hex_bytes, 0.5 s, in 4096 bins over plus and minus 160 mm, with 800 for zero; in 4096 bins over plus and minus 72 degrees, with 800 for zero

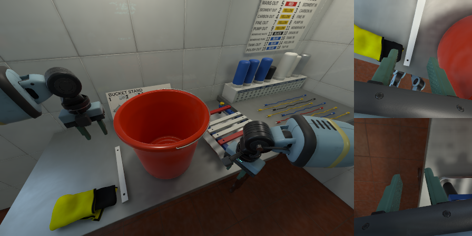R 230 467 226, 0 100 0, -61 0 80, 36. L -313 342 314, 0 100 0, 89 0 45, 47. Base. Head 0 40. Camera 616, 0 64 77, 100 0 0

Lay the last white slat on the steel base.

800800800800800800AB488183CCE6811800800917800800800800800
